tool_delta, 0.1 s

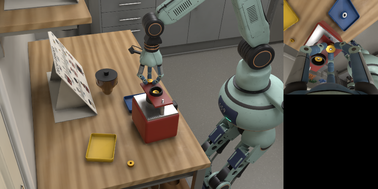R 51 785 1112, -1 100 1, 86 0 52, 23, tips 0 -19 147, 17 10 147, -17 10 147. Base. Camera 1002, 1 61 79, 100 -2 0

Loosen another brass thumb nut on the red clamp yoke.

R500500500499499496485t500503499i496498498m504498498 B500500500
